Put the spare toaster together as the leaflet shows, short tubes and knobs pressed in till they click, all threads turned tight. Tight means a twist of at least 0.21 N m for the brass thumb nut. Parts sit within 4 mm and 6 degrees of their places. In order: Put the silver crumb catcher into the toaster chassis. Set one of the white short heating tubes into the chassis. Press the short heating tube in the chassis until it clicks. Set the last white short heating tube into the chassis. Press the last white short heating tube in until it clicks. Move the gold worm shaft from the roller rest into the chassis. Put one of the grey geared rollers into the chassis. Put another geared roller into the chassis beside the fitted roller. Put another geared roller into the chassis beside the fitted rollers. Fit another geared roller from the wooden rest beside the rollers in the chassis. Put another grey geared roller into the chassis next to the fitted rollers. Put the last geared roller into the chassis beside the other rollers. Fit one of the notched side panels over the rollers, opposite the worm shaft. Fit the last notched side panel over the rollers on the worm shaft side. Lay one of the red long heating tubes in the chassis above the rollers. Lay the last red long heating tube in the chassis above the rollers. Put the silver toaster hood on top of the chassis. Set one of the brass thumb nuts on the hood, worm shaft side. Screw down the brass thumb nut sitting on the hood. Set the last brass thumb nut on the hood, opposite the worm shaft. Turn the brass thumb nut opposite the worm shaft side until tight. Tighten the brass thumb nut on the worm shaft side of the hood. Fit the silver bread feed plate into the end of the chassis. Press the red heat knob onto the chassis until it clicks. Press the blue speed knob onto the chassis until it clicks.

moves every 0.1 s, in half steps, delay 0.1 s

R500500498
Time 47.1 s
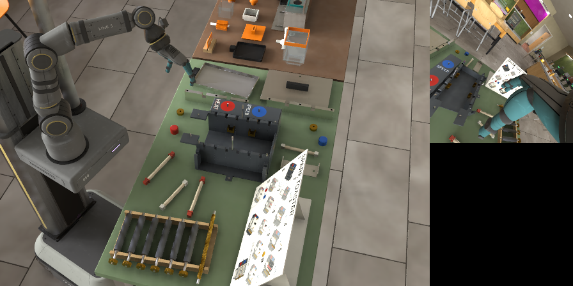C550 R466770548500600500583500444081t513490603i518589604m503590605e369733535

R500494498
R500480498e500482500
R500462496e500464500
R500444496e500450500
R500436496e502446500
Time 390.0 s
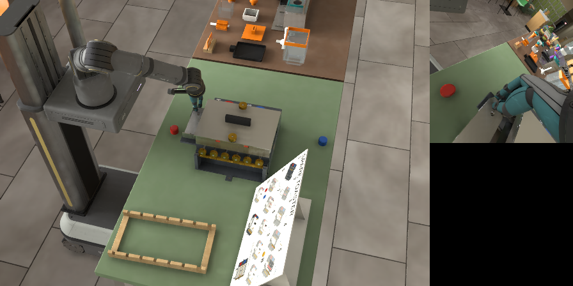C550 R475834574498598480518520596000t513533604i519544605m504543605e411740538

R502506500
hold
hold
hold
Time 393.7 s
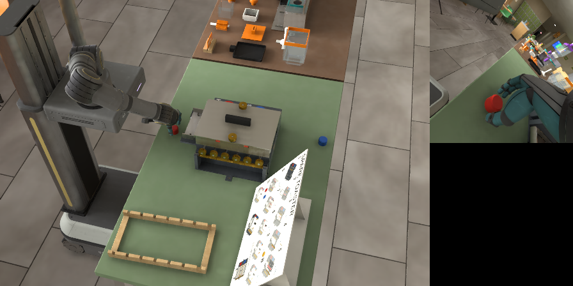C550 R452859571500600500526500597046t513510604i518568605m503569605e398756522

hold
Rt500504500i500497500m500497500
R500500500t500506500i500495500m500495500
Rm500495500
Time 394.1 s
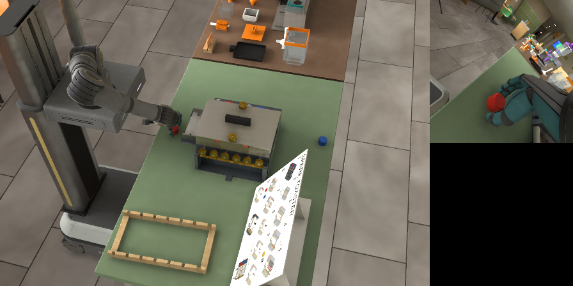C550 R452859572500600500526500597043t513511604i518567605m503567605e399756522

Rt500505500i500495500m500495500
Rt500504500i500495500m500495500
Rt500504500i500495500m500495500
Rt499503500i500495500m500495500
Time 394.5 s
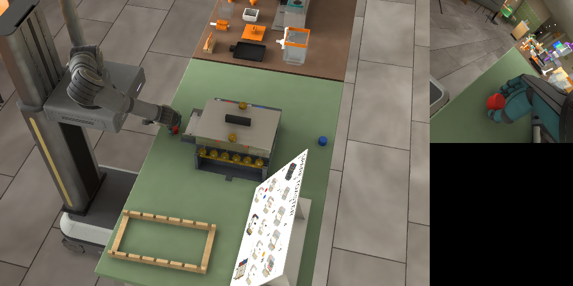C550 R452859572500600500526500597030t513518604i518560605m504560605e399756522

Rt499504500i500495500m500495500
Rt500499500i499500500m500495500
Rm500495500
Rt501507499i499495499m500499499
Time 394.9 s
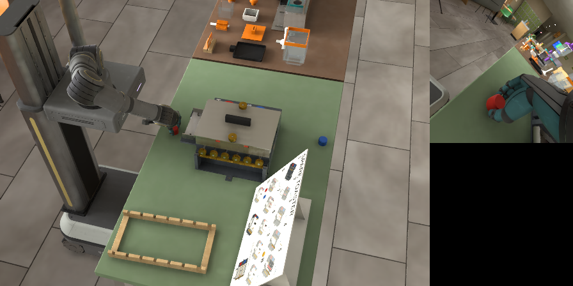C550 R452859572500600500526500597027t512517605i518558606m503556606e399756522

Rt501514498i500491498m500498499
Rt500510498i500494499m500500499
Rt500510498i500493498m500498499
Rt501511498i500492498m500497499
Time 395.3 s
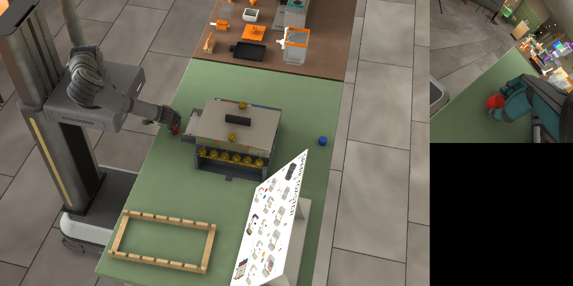C550 R452859572500600500526500597025t513520604i518557606m503556605e399756522

Rt501512497i500491497
Rt501513497i499490498m500495499
Rt501514497
Ri499489497
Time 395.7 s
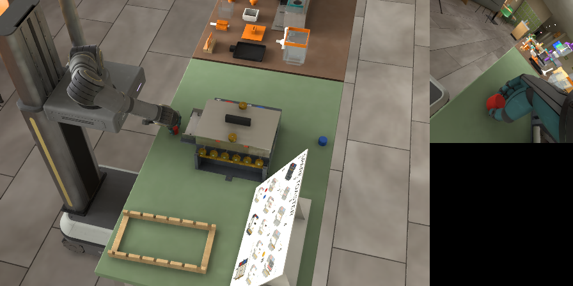C550 R452859572500600500526500597024t512520604i518557606m503555605e399756522

R500490498t502514497
R500470498t502515496
R500440500m501496498
R500408500t502516496i500489497
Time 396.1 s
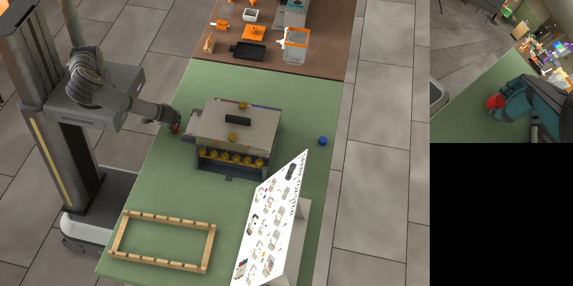C550 R452855571500600500526500596023t512520604i518556606m503555605e397754523

R500378500
R502358500t502518495i499487496m500495498
R508352502500504500500
R520358506502512500500
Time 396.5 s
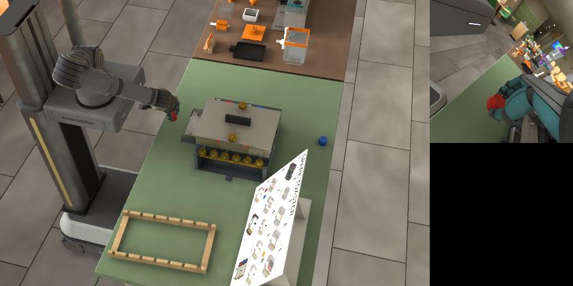C550 R452837571500600499527500596023t512520604i518556606m504555605e390745527

R544378511502526500500
R572404515502542500500
R604434524502558500500
R632462528502574500500
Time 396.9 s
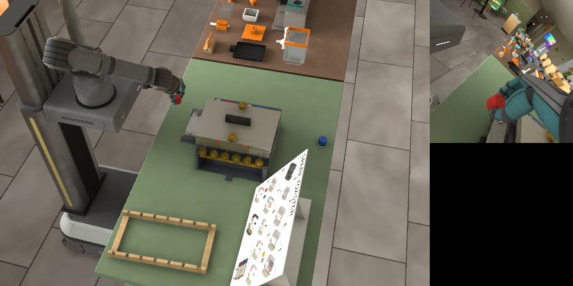C550 R460818573500600499542500591023t512520604i517556605m503555605e383735535

R647484535502584500500
R657496535500592500500
R653506535500590498500
R643520531500582496500
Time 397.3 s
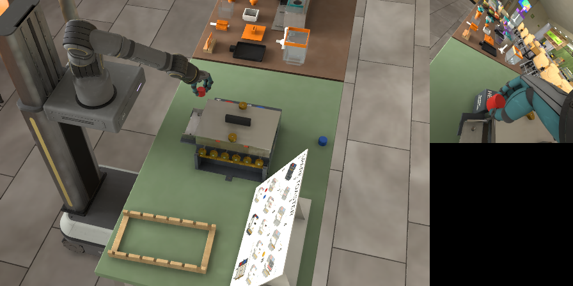C550 R483816578498600500578502563023t512520604i517556605m503555605e397728545

R620538526498568494500
R588560518498550494500
R556570511498532496500
R528568503
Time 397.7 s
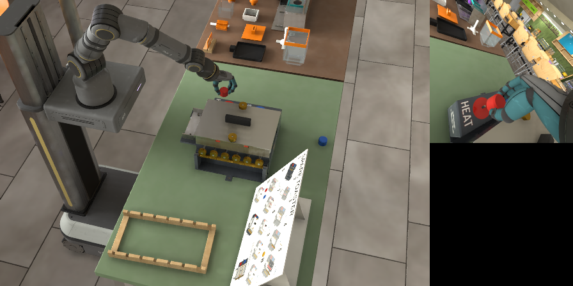C550 R501822583499600501595501531023t512520604i517556605m503555605e415727561

R512554500
hold
R500514498
hold
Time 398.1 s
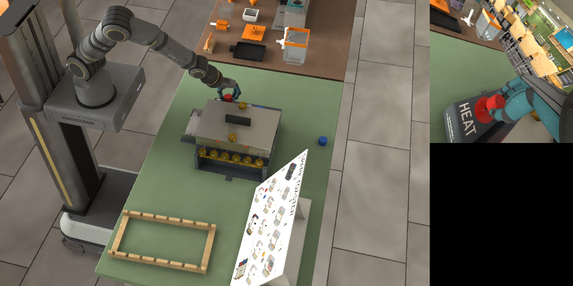C550 R504830583500600500597500526023t512520604i517556605m503555605e422731564

hold
hold
hold
R498504498502500498500
R498508496
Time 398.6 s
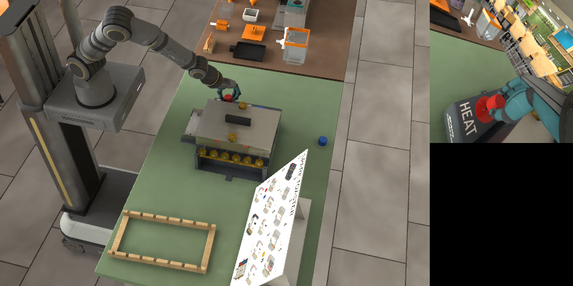C550 R504831583500600500597500526023t512520604i517556605m503555605e422731564

R498512494504502498500
R498514494504502498500
R498514496
R498514498502500498500
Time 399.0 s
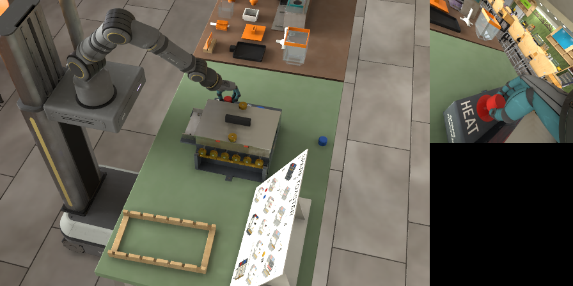C550 R504833582501600502597498525023t512520604i517556605m503555605e423732562

R500514498
R500514498
R500514498
R500514500
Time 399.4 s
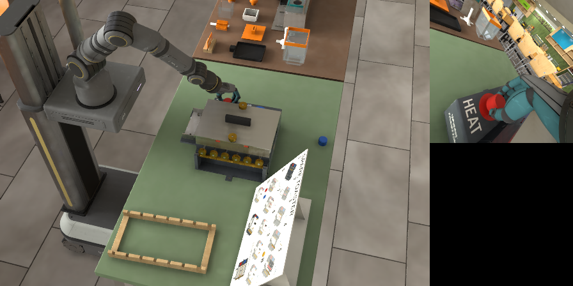C550 R503835582502600502597497525023t512520604i517556605m503555605e424733561

hold
R500506498
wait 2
R500504498t503523493i500483494m500494498
R500506498t505537483i499474488m501488495
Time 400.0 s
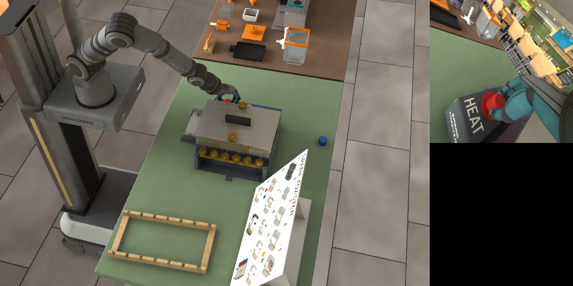C550 R503837582502600502597497525023t512520604i517556605m503555605e425734560

R500510498t508546473i499467483m501484493
R500514500t508546472i498467482
R500516500i497466482m500484493
R500520500
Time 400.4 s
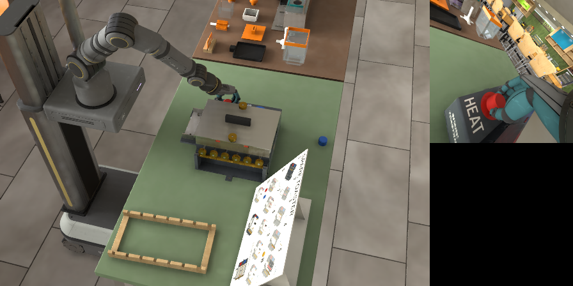C550 R504837582503600502597497525021t512521604i519556605m504554605e425735560

R500524500t509546472
R500526498
hold
hold
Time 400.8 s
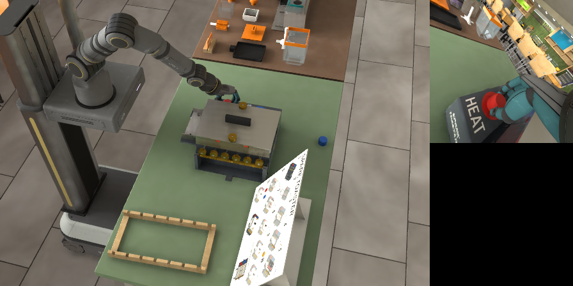C550 R503837582503600502597496525020t511521604i518556605m503553604e425735560

hold
R500510498
R500500498t506538482i499474489m501488495
R500498498t502514496i500490497m501496498
R502498498t500499500i501500500m500501500
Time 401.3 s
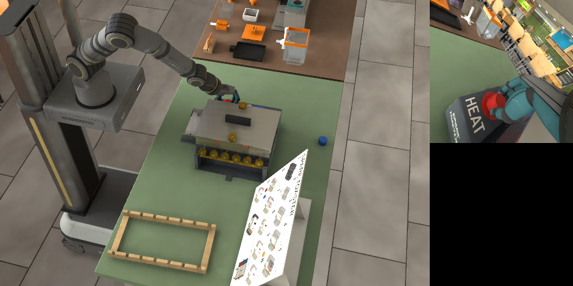C550 R503837583502600502597497526021t511521604i517556605m502554605e425735560

Rt500499500i500501500
Rt500499500i499502500m500501500
Rt500499500i499502500m500502500
Rt500495500i500505500m500506500
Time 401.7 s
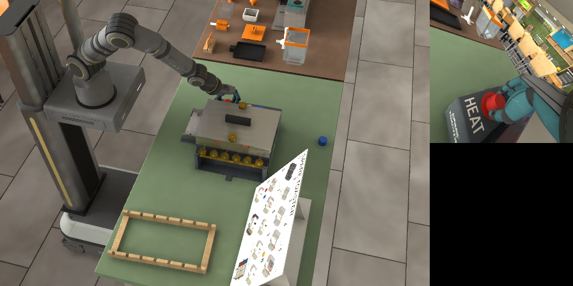C550 R504837582502600502597497525026t512518604i518558606m502555605e425735560

Rt501490499i500510499m500511500
Rt501492500i500508500
Rt501496500m501507500
hold
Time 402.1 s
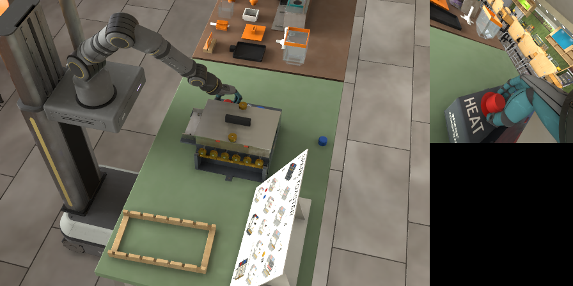C550 R504837582502600502597497525044t512510604i518567605m503566605e425735560

Rt500501500
R498496500t500500501i500501500m500501500
R498476500
R500448500
R500412498
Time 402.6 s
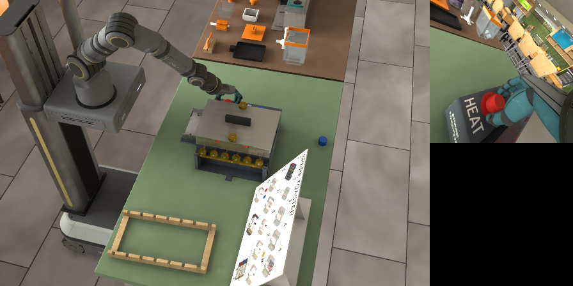C550 R503836582502600502597497525046t512510605i518568606m503568605e424734561

R500388498
R498390498
R498412500t500500499
R500444500
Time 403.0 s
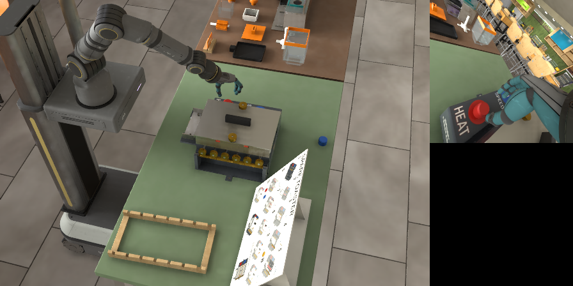C550 R504821582502600502597497525046t513510605i518569606m503568605e416727563

hold
hold
hold
hold
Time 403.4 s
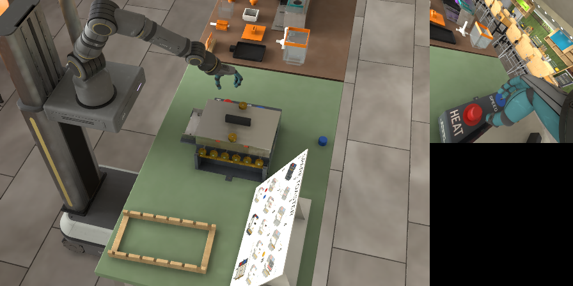C550 R503814582502600502597497525046t513510604i518569606m503568605e412725564

hold
B504500500
B514500500
B528501500
B541501500
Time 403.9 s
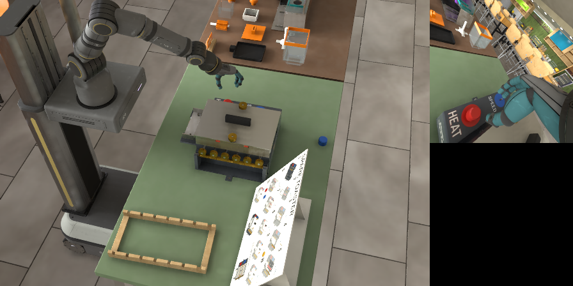C550 R507813582502600502597497525046t513510604i518569606m503568605e418725562

B551501500
B557501501
B560502501
B558502500
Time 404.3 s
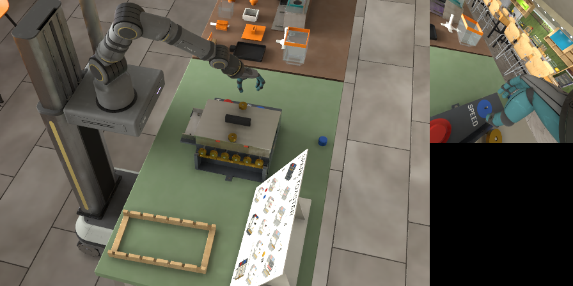C550 R526814577502600502597497525046t513510604i518569606m503568605e435725558

B552501500
B542500500
B530500500
B515501500
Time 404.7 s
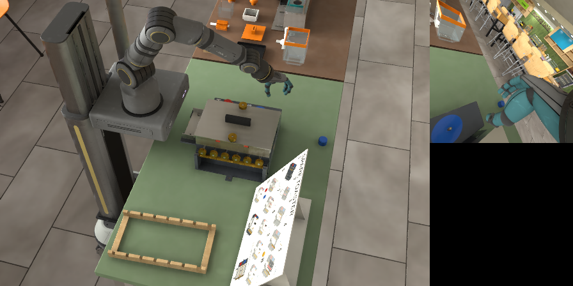C550 R549814571502600502597498525046t513510604i518569606m503568605e457725553

hold
hold
hold
hold
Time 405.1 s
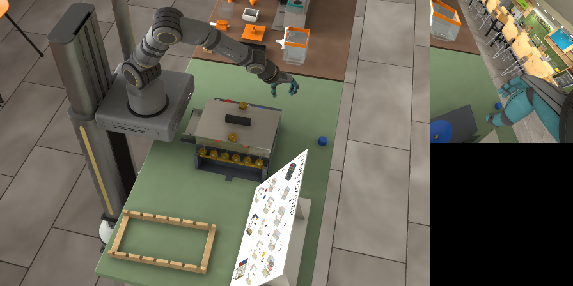C550 R551813571502600502597497525046t513510604i518569606m503568605e461725552

hold
hold
R502502498
R512512494500504500500
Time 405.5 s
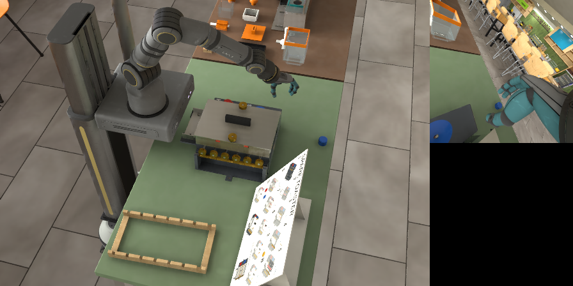C550 R552814571502600502597497526046t513510604i518569606m503568605e461725552

R528526489500508500500
R550548479500514500500
R571570471498518502500
R589588466498522502500
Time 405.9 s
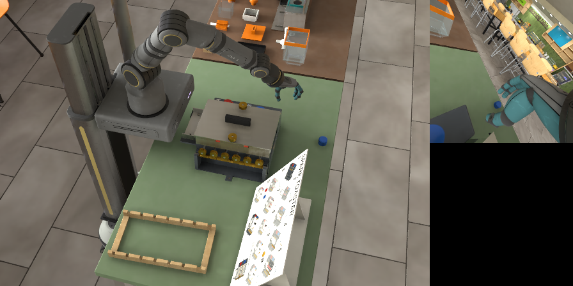C550 R557819569502600503598498521046t513510604i518569606m503568605e465727552

R599598460498526502500
R605604458498528500500
R605606458496528500500
R601600460496526500500
